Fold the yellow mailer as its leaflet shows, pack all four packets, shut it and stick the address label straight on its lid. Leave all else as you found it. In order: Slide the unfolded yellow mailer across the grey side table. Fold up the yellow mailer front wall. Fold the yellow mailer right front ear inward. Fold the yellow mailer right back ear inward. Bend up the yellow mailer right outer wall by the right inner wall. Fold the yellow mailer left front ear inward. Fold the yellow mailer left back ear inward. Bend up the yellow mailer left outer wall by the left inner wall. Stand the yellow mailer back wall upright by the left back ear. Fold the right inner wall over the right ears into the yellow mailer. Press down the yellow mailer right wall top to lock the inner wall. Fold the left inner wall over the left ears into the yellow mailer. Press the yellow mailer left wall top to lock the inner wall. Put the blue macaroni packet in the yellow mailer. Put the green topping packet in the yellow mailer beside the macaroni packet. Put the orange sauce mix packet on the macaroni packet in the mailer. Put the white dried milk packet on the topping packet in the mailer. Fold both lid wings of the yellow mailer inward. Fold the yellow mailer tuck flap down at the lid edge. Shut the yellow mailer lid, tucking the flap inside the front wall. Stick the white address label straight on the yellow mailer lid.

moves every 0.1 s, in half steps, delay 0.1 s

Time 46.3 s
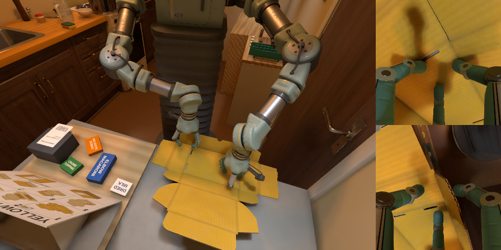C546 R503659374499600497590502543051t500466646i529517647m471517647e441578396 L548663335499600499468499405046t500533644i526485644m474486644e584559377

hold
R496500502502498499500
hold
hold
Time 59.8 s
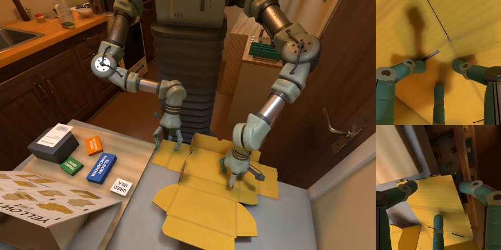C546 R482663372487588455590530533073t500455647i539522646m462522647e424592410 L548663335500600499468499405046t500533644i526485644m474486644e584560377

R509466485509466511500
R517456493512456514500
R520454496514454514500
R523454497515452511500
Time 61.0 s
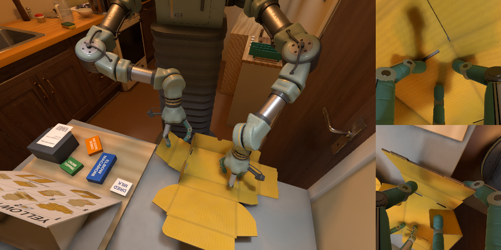C546 R491647368503595468547526584074t500455647i540524647m462522647e423573398 L548663335500600499468499405046t500533644i526485644m474486644e584559377

R535458496513448499500
R537460496513448499500
R541460494513448499500
R544462497513448499500
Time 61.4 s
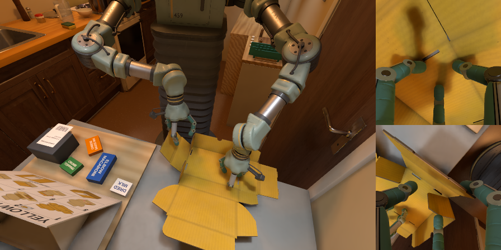C546 R497641368511597478520520596074t500455647i539522647m462522647e424567395 L548663335499600499468499405046t500533644i526485644m474486644e584559377

R540468499510456498500
R528478499
R515488500504486498500
hold
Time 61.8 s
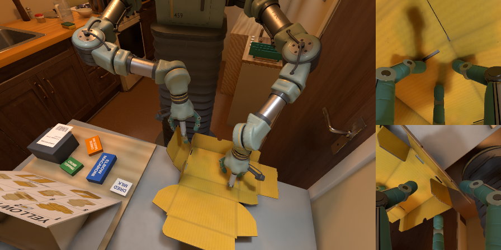C546 R503636368516598485499515599074t500455647i539522647m462522647e427563392 L548663335499600499468499405046t500533644i526485644m474486644e584559377

hold
Ri498499499
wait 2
R515490500504484500500
R532482498507472501500i498500500
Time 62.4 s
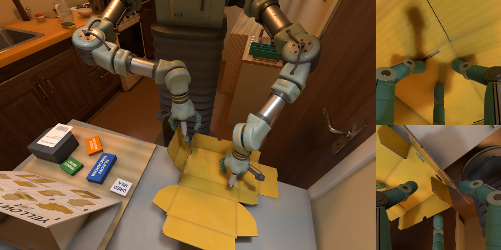C546 R503636368516598486498514599073t500455647i539522646m462522647e427563392 L548663335499600499468499405046t500533644i526485644m474486644e584559377

R548474496509464501500
R557474492509466501500
R564476487507476501500
R563476485
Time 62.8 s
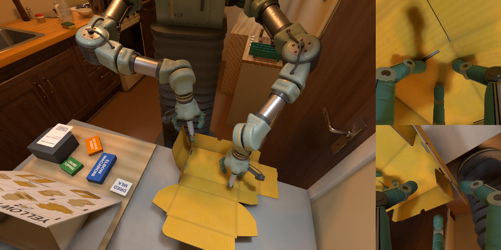C546 R508633367517598492484511598073t500455647i539522646m462522647e432561390 L548663335499600499468499405046t500533644i526485644m474486644e584559377

R534462495
R499448509500498500500
R472440516499502498500
R462444518499506498500t500501500
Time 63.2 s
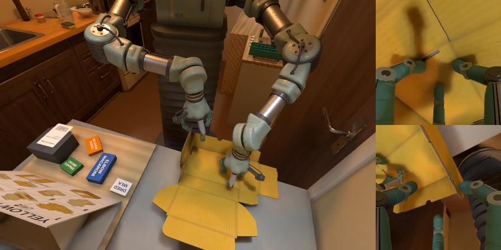C546 R515629366517598495478509597073t500455647i539522646m462522647e439558388 L548663335499600499468499405046t500533644i526485644m474486644e584559377

R469460513502520499500
R483478505504534500500
R494494496504546500500i500500501
R503504490505552502500m501500500
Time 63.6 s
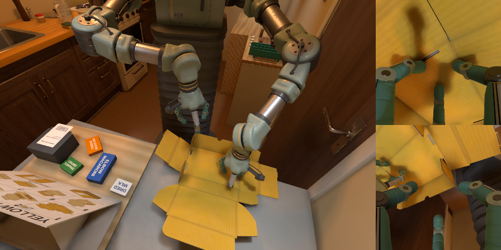C546 R510622368518598494485509598072t500456647i537522646m462522647e433552388 L548663335500600499468499405046t500533644i526485644m474486644e584559377

R505508487505554502500i501500500
R507510486507554501500t500501500
R507510486507554501500
R507512486506554500500t500501500i498499500m502499500
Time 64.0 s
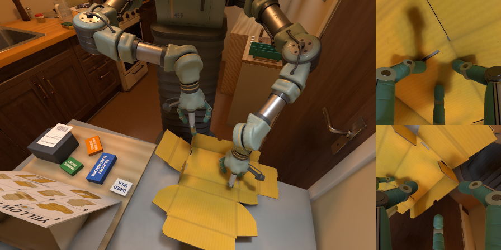C546 R511623366515599492512506599072t500456647i538522647m462522647e435551387 L548663335499600499468499405046t500533644i526485644m474486644e584559377

R509512485504554500500i499500500m501499500
R509512485505554502500
R509512485505554502500
R507510486505554502500t500502500i499499500m502499500
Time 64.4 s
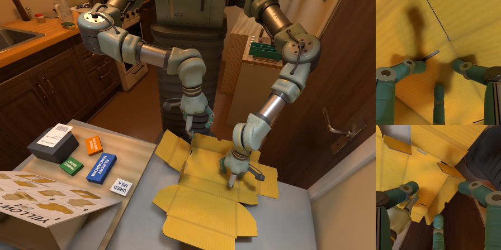C546 R512625364512599492539503592070t500457647i537522647m463522647e438551387 L548663335499600499468499405046t500533644i526485644m474486644e584559377

R507510486505554502500t500501500m501499500
R507510486505554502500t500501500
R507512486505554502500
R507512486505554502500t500501500
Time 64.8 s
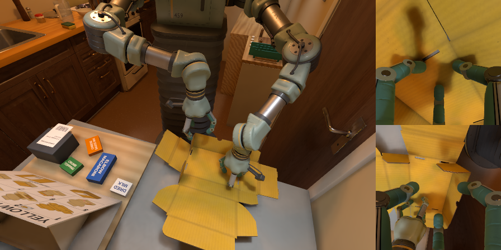C546 R513627362509599492563501578068t500458647i536521647m464521647e443550386 L548663335499600499468499405046t500533644i526485644m474486644e584559377

R509512485504554500500
R509510485506554500500t500502499i498499499m502499499
R507512486506556500500t500501500i499500500m501500500
R507512486507556501500t500501500i499500500m501499500
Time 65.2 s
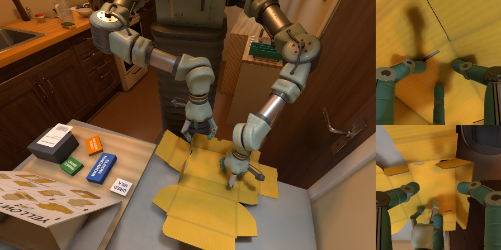C546 R514629360506600492582499557067t500459647i536521646m464521647e447550386 L548663335499600499468499405046t500533644i526485644m474486644e584559377

R507512486505554502500
R507512486505554502500t500501500i499499500m501499500
R509510485505554502500
R507512486505554502500m501499500
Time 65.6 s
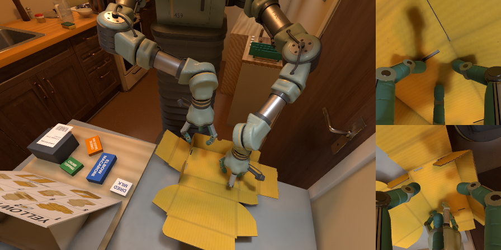C546 R515630358504600494594499534065t500460647i535521646m465520647e451550386 L548663335499600499468499405046t500533644i526485644m474486644e584559377

R507512486505554502500m501500500
R507512486504554500500
R507512486504554500500
R507516486506554500500
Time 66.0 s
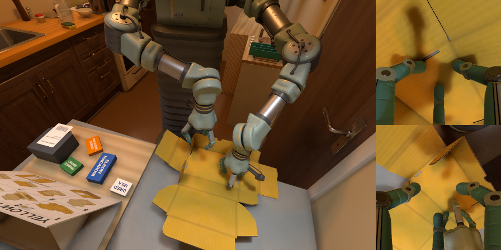C546 R516633355501600497600499503063t500460647i534520646m466520647e456551386 L548663335499600499468499405046t500533644i526485644m474486644e584559377

R505532487504548500500
R504554490504540500500
R504584494503526501500
R501606497
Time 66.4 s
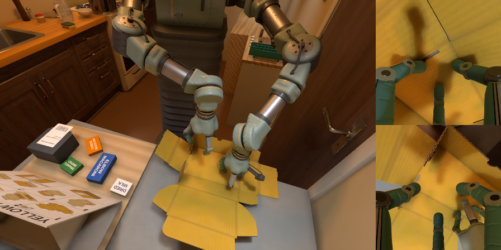C546 R517636354500600499598499480063t500460647i534520646m466520647e460554387 L548663335499600499468499405046t500533644i526485644m474486644e584559377

R500610500
R498602501
R499582503
R499566503
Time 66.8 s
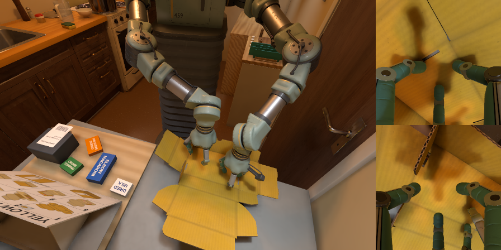C546 R518653353500600501596500471063t500460647i534520646m466520647e466565391 L548663335499600499468499405046t500533644i526485644m474486644e584559377

R499554503
R499546503
R498532501
R499520503
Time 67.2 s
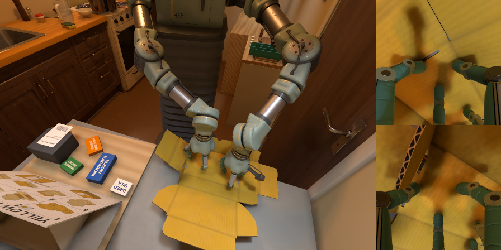C546 R518662353500600500596500471063t500460647i535520646m467519646e470572395 L548663335499600499468499405046t500533644i526485644m474486644e584559377

Rt500501500m499501501
Ri499501501
Rt500502500m499502501
Rt500501500m500501501
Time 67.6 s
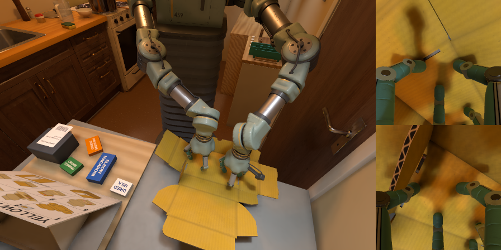C546 R518662353500600500596500471063t500459646i535519646m467518646e472573395 L548663336499600499468499405047t500534645i527485644m473487644e584560377

Rt500505500i494499500m505498500
Rt500506499i492497499m507497499 Le499526509
Le506540515
Rt500506499 Le514548523
Ri497499500m503498500 Le512556525
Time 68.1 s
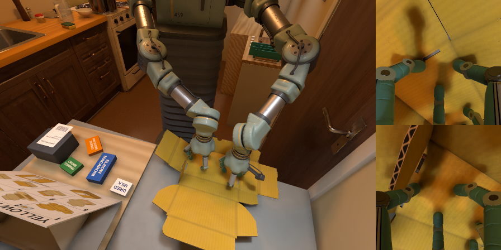C546 R518662353500600500596500471057t500460646i530517645m470517645e472573395 L548663336500600499468499405048t500534645i527485644m473486644e585561378

Rt500504500i500500501m501500501 Le511560528
Rt500503500i501501501m499501501 Le510560529
Rt500502500m498501501 Le505560528
Ri502502501 Le503560529
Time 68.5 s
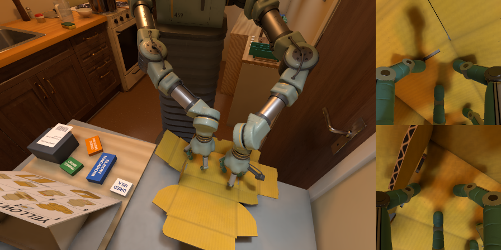C546 R518662353499600500596501471056t500460646i530517645m471517645e472573395 L548663336500600499468499405048t500534645i527485644m473486644e588567381

Rm497502501 Le499560529
Rt500501501i503502502 Le496556528
hold
hold
